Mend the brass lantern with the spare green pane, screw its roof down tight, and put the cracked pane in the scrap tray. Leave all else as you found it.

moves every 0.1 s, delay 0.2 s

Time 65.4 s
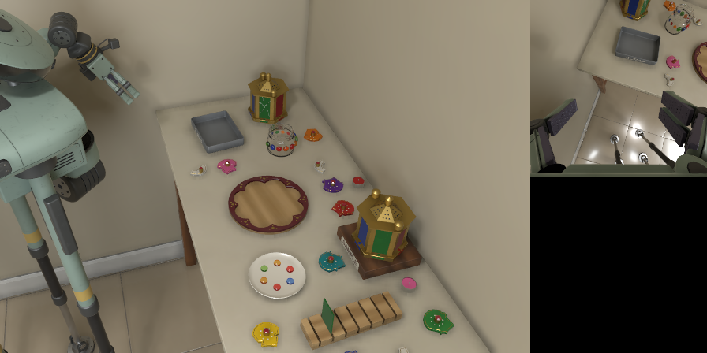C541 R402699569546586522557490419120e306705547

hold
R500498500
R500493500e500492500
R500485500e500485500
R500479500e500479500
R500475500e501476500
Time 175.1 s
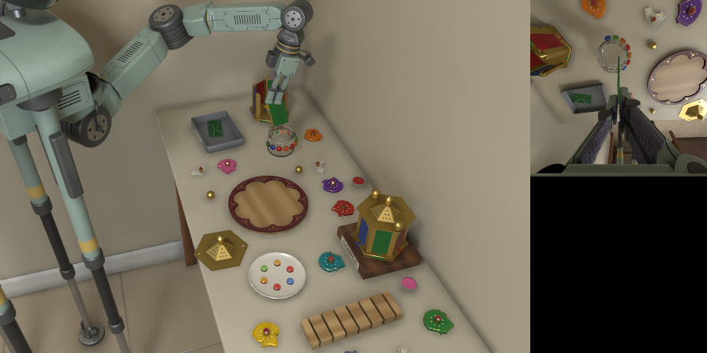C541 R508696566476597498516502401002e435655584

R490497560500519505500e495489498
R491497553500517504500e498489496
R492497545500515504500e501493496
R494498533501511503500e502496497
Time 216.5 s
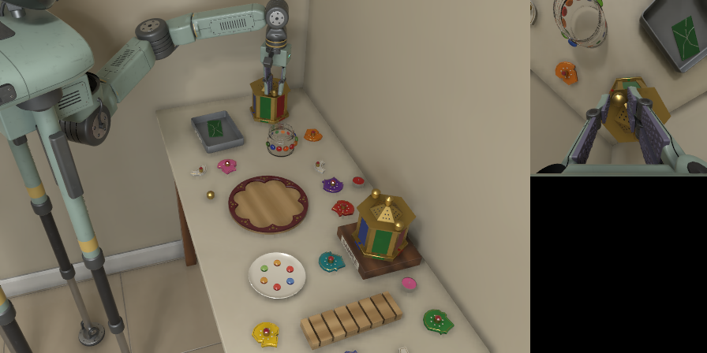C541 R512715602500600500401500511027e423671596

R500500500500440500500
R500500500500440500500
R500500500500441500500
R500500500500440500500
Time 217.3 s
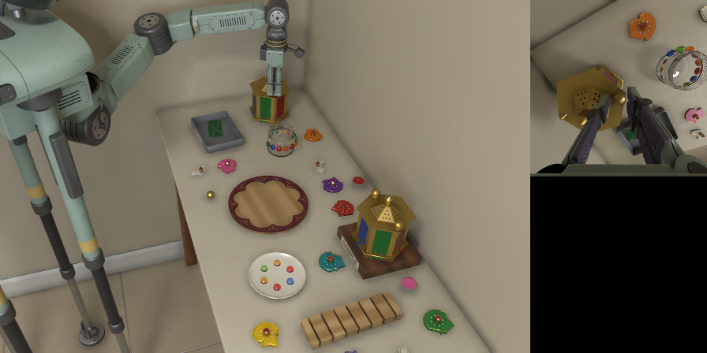C541 R511715602500600500511500401027e422667595

R500500500500440500500e500497499
R500500500500440500500
R500500500500440500500
R500500499500440500500
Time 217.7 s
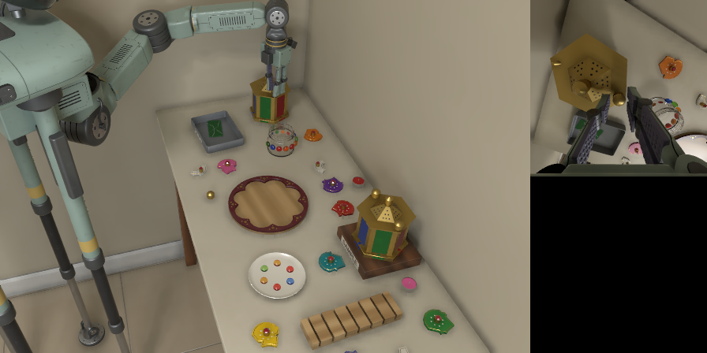C541 R511715603500600500584500446027e422665595

R500500499500439500500
R500500500500439500500
R500500500500441500500
R500500500500439500500
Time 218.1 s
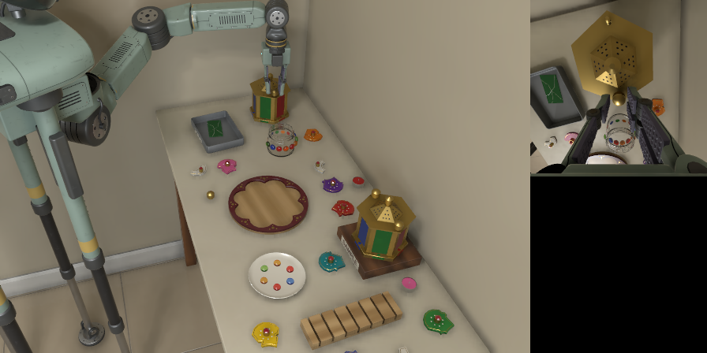C541 R511715602500600500595500532027e422662594

R500500500500443500483
R501500500500464500500
R500500500500487500500
R500500500500498500500
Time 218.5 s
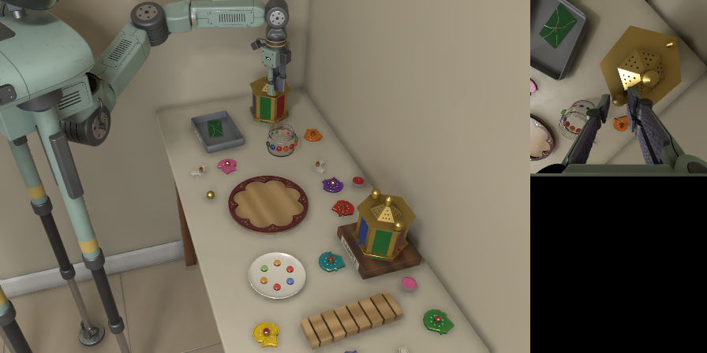C541 R511715602500600500547500588024e422659593

hold
hold
hold
hold
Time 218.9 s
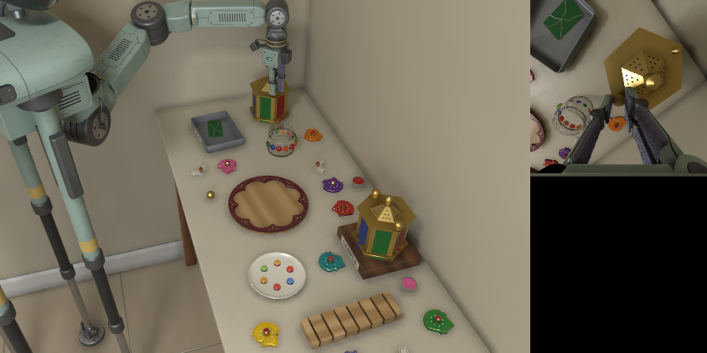C541 R511715602500600500546500589019e422658593

R500500500500504500500
R500500500500525500500
R500500500500547500500
R500500500500558500500
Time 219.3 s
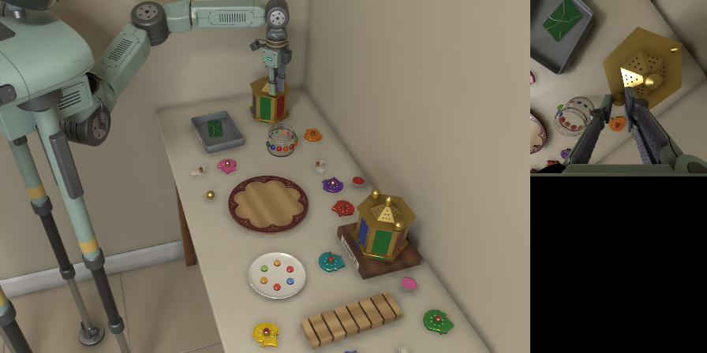C541 R511715602500600500559500581019e422659593

R500500500500560500500
R500500500500560500500
R500500500500560500500
R500500500500561500500
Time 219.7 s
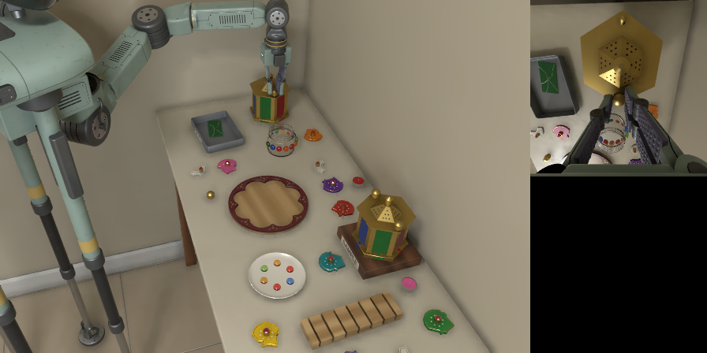C541 R511715602500600500600500507019e422662594

R500500500500561500500
R500500500500560500500
R500500500500560500500
R500500500500560500500
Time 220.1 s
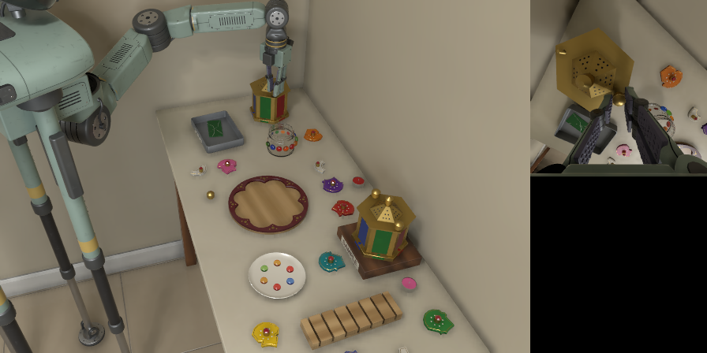C541 R511715603500600500567500425019e422665595

R500500500500559500500
R500500500500560500500
R500500499500560500500
R500500499500560500500
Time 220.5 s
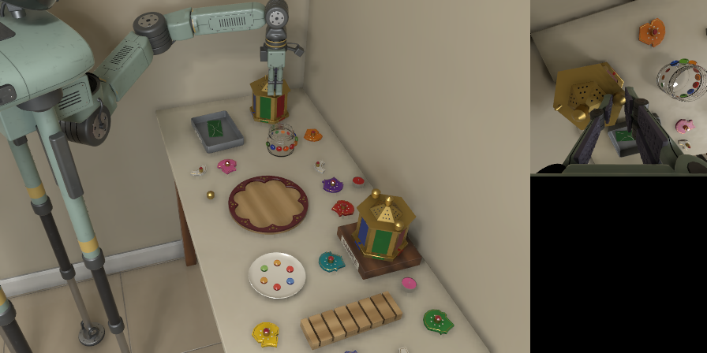C541 R511715603500600500484500401019e422668596

R500500499500561501500
R500500499500561501500
R500500499500560500500
R500500499500561500500
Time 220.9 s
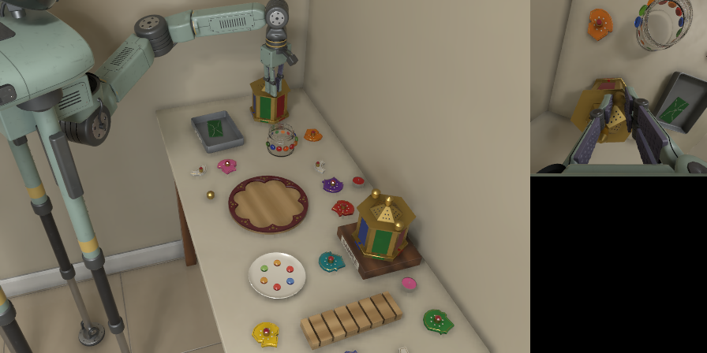C541 R512715603500600500413500451019e423670596

R500500499500561500500
R500500499500561500500
R499500500500560501500
R499500500500560501500
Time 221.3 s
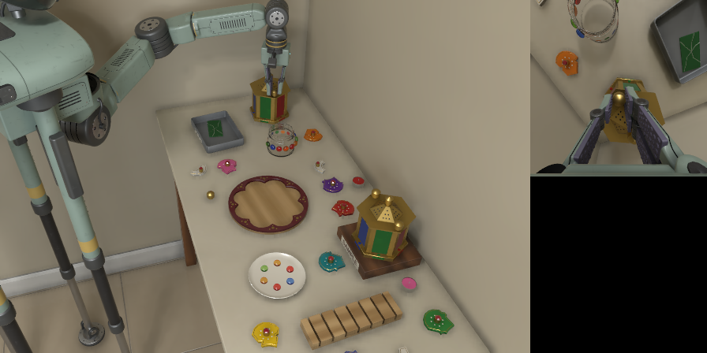C541 R512715602500600500408500538019e423671596

R499500500500556500500
R499500500500536500500
R500500500500513501500
hold
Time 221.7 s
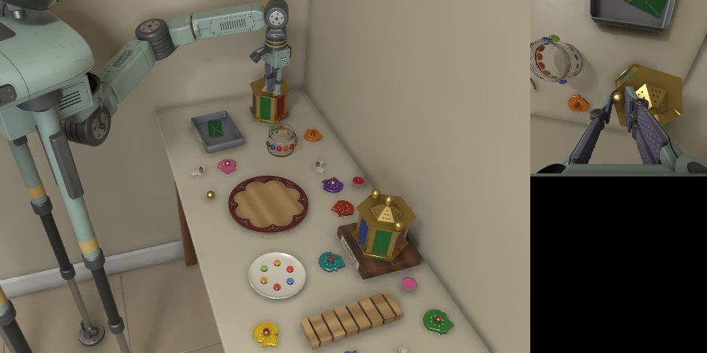C541 R512715602500600500458500591019e423672596

hold
R499500500500500500510
R499500500500500500508
hold
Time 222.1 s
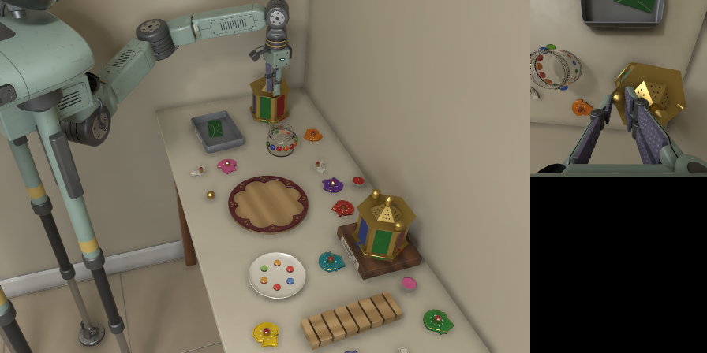C541 R512715602500600500460500592020e423672596

hold
R501500500500496500500
R501500500500477500500e501502500
R500500500500456500500
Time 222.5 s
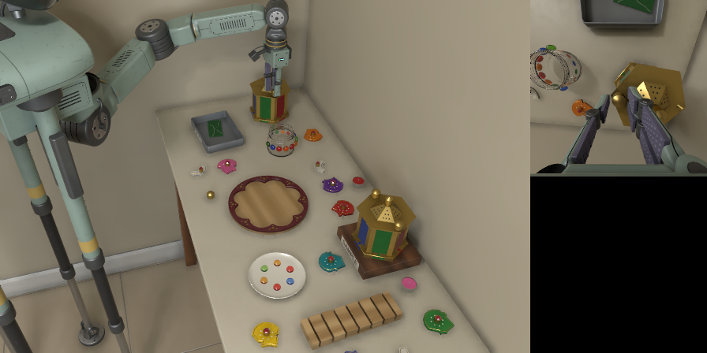C541 R511715602500600500458500591027e423672596

R500500500500447500500
R500499500500444500500
R500499500500445500500
R500500501500445500500
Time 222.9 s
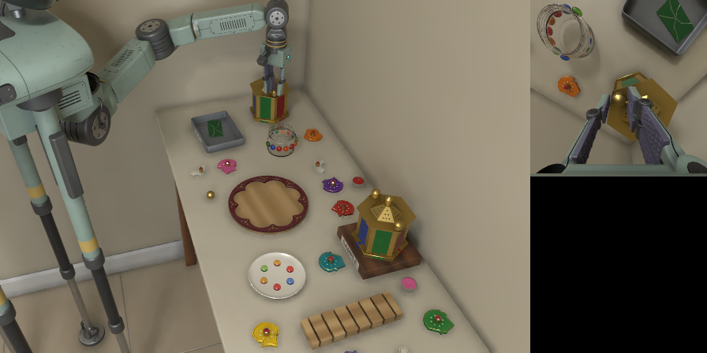C541 R512715602500600500408500539027e423672596

R500500501500444500500
R500500500500444500500
R500500500500445500500
R500500500500444500500
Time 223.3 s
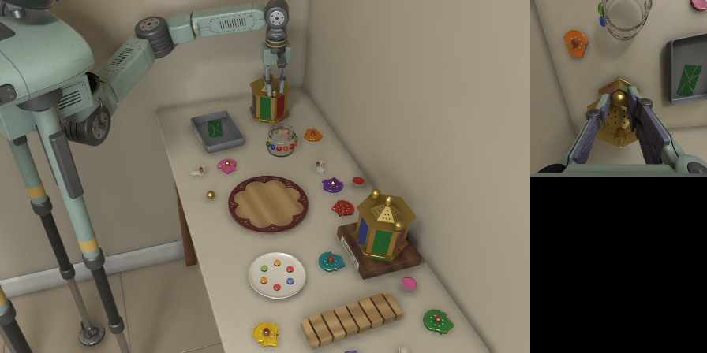C541 R512715602500600500408500460027e423670596

R500500500500444500500e500499500
R499500500500445500500
R500500500500445500500
R500500500500444500500
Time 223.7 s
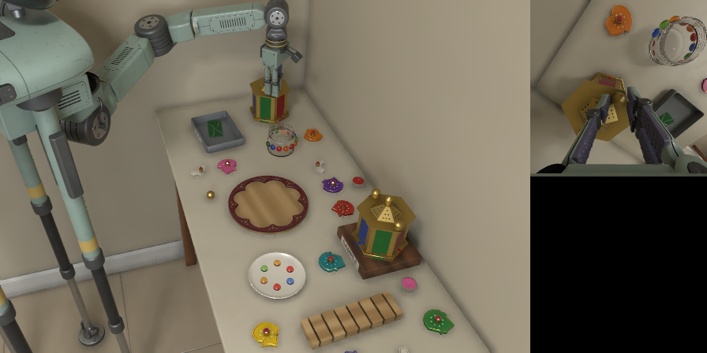C541 R512715602500600500468500405027e423669596

R500500500500445500500
R499500500500444500500
R500500500500444500500
R500500500500445500500
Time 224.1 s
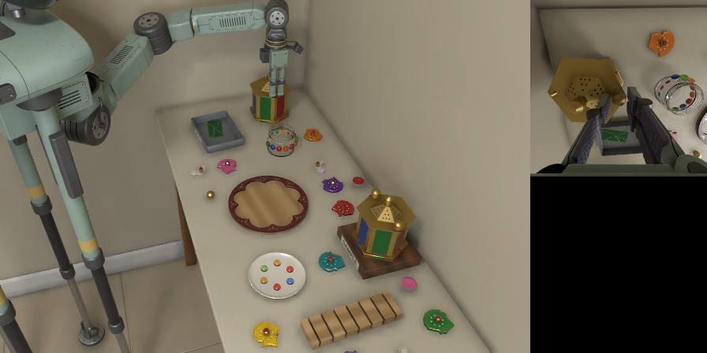C541 R511715603500600500549500413027e422667595

R500500500500445500500
R500500500500444500500
R500500499500444500500
R500499500500444500500
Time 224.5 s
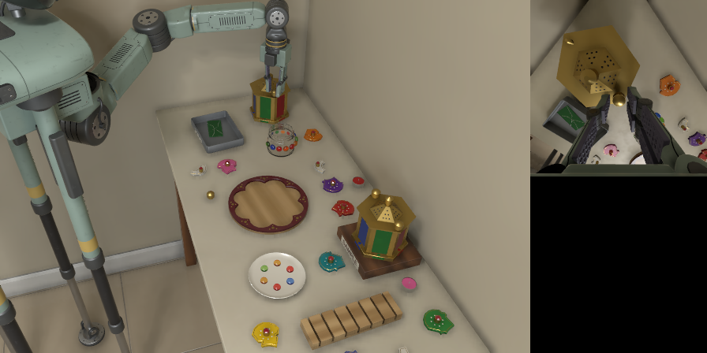C541 R511715602500600500597500477027e422664595

R500499500500445500500
R500500500500444500500
R500500499500445500500e499497499
R500500499500449500483
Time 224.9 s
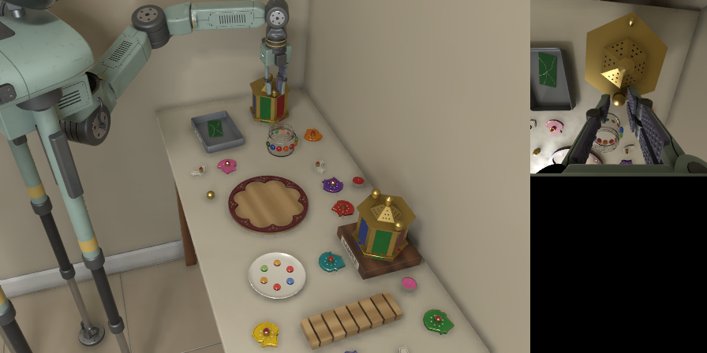C541 R511715602500600500582500557027e422661594

R500500500500467500500
R500500500500488500500
hold
R500500500
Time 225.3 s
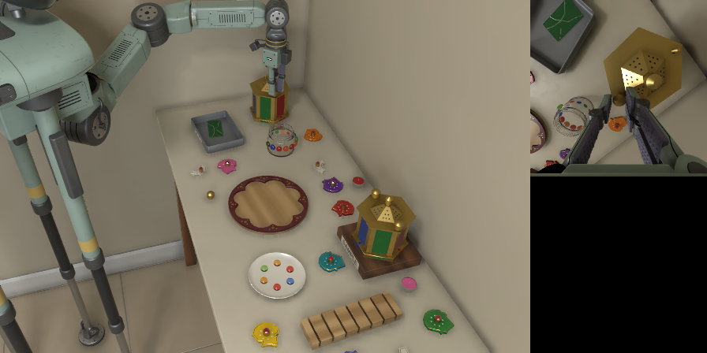C541 R511715602500600500545500589020e422660594

hold
hold
hold
R500500500500504500500
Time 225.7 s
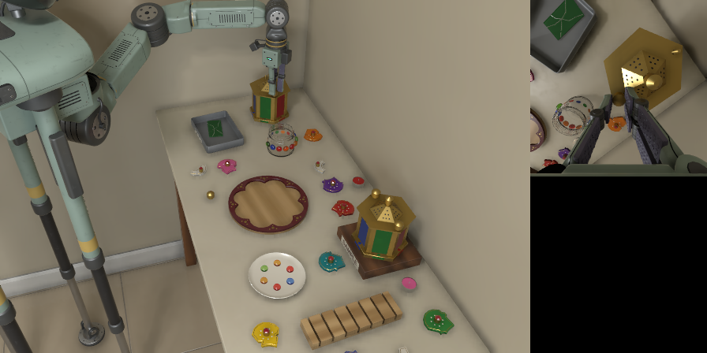C541 R511715602500600500545500589019e422660594

R500500500500525500500
R500500500500547500500
R500500500500557500500
R500500500500560500500
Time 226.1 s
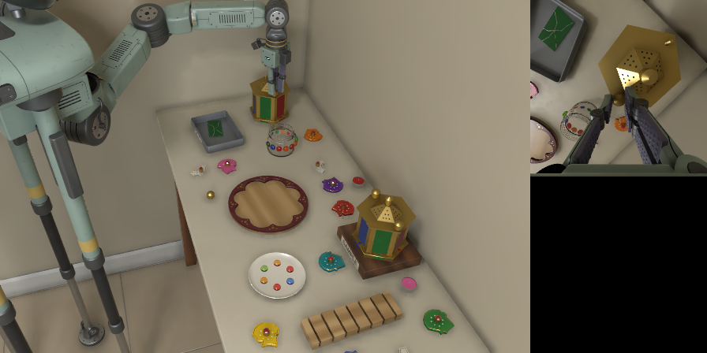C541 R511715602500600500574500568019e422661594

R500500500500561500500
R500500500500561500500
R500500500500560500500
R500500500500561500500
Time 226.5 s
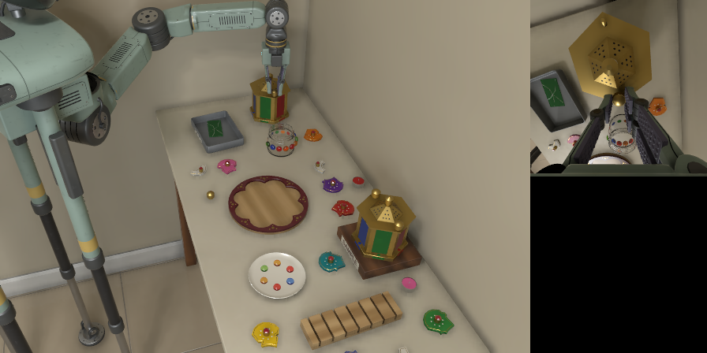C541 R511715603500600500599500485019e422664595

R500500500500560500500
R500500500500560500500
R500500500500560500500
R500500500500559500500
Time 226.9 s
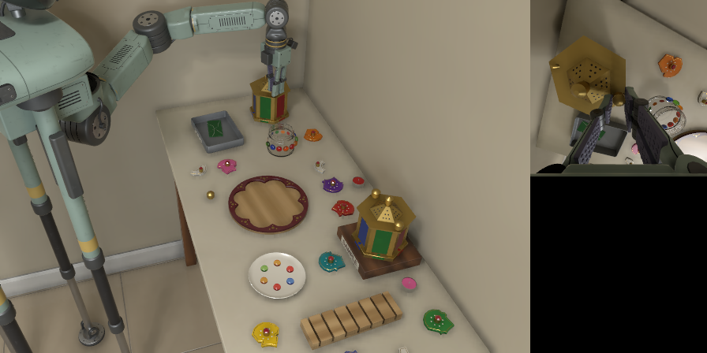C541 R511715603500600500549500413019e422667596

R500500500500560500500
R500500500500560500500
R500500500500559500500
R500500500500560500500
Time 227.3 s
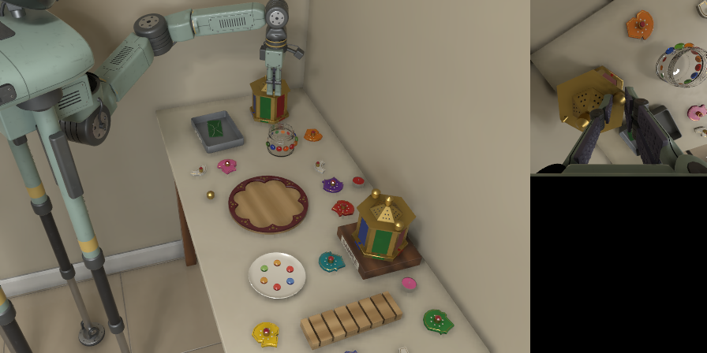C541 R512715603500600500462500407019e423669596

R500500500500560500500
R500500500500560500500
R500500500500560500500
R500500500500561500500
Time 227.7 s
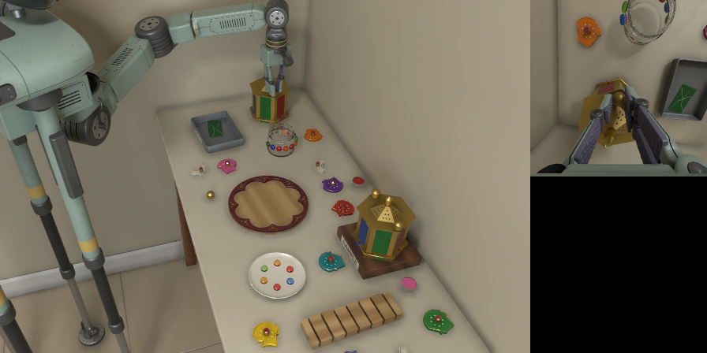C541 R512715602500600500404500471019e423671596

R500500500500560500500
R500500500500561500500
R500500500500560500500
R500500500500555500500
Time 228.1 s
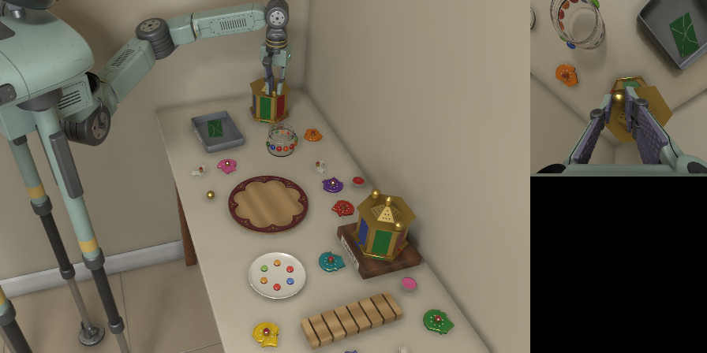C541 R512715602500600500418500558019e423672596

R500500500500535500500
R500500500500512500500
hold
hold
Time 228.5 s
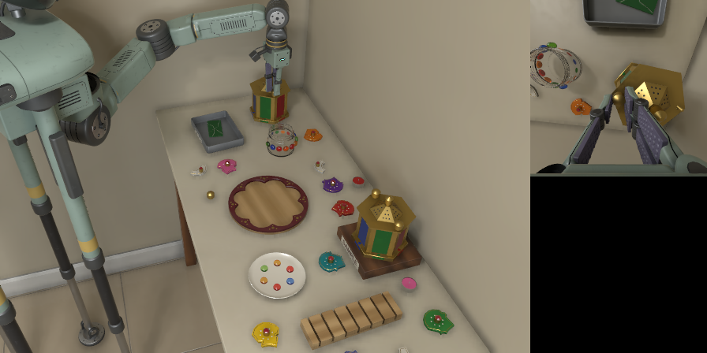C541 R512715602500600500459500591019e424672596

R500500500500500500510
R500500500500500500508
hold
hold
R500500500500487500500
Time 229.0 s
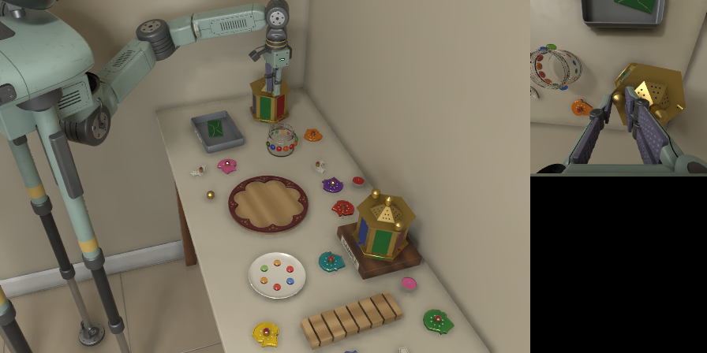C541 R512715602500600500459500591026e424672596

R500500500500464500500e499501500
R500500500500447500500
R500500500500441500500
R500499500500441500500
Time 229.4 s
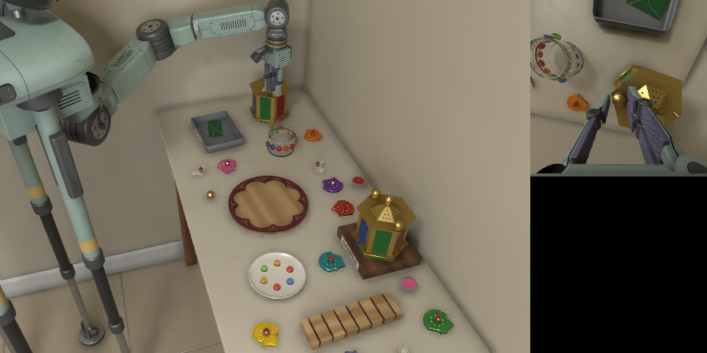C541 R512715602500600500430500572027e423672596

R500500501500441500500
R500500501501441500500
R500500500500442500500
R500500500500442500500
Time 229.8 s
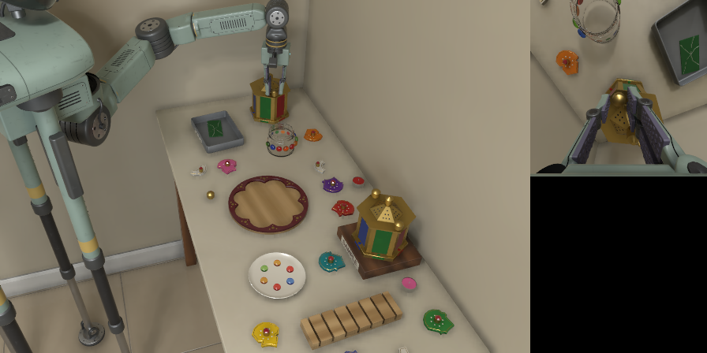C541 R512715603500600500400500491027e423670596

R500500500500441500500e500499500
R500500500500442500500
R500500500500442500500
R500500500500442500500
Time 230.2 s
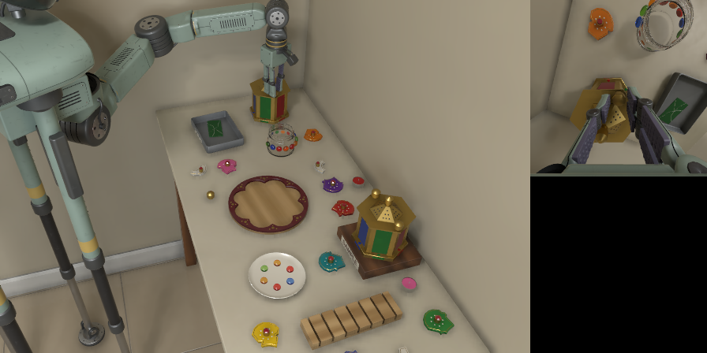C541 R512715602500600500443500418027e423669596

R500500500500441500500
R499500500500440500500
R499500500500441500500
R500500500500442500500
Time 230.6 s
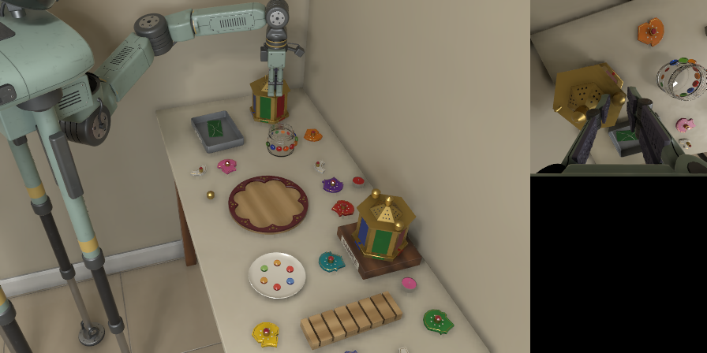C541 R512715602500600500526500404027e422667595

R500499500500441500500
R500500500500441500500
R500500499500442500500
R500500500500442500500
